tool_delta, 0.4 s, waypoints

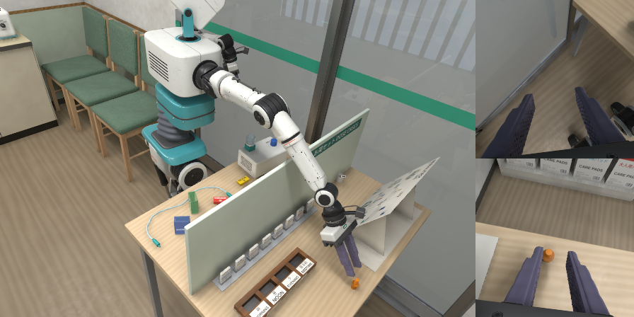R 407 878 590, 42 81 -41, -68 -1 -73, 34. L 47 758 1541, 30 95 4, 13 0 -99, 59. Base. Camera 972, 3 62 79, 100 -5 0

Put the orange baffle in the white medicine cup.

R494493501500500500500 L500500500500500500500
